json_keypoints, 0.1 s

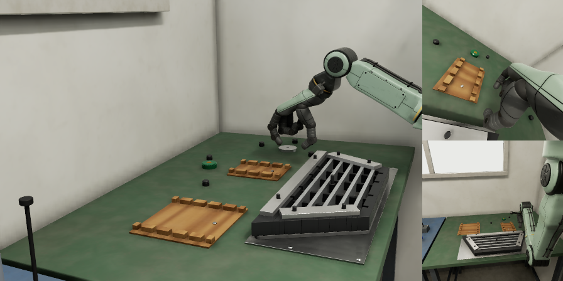R 591 -130 61, 2 0 -100, 94 -35 2, 38, tips 19 17 139, 20 96 140, 8 52 89, -13 48 79. Base. Camera 387 1175 417, 31 -92 -25, -95 -31 -4
{"arm": {"points": [588.6, -129.7, 180.9, 563.5, -119.4, 60.5, 618.0, -139.7, 61.4], "thumb": [18.6, 16.6, 138.6], "index": [20.0, 95.6, 139.9], "middle": [8.0, 52.2, 89.0], "ring": [-13.2, 48.3, 79.4]}, "base": [0.0, 0.0, 0.000]}

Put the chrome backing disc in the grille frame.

{"arm": {"points": [604.0, -189.4, 177.7, 578.8, -178.7, 57.3, 632.0, -202.5, 58.1], "thumb": [18.6, 16.3, 138.7], "index": [20.1, 95.5, 140.0], "middle": [8.1, 52.2, 89.1], "ring": [-13.2, 48.5, 78.7]}}
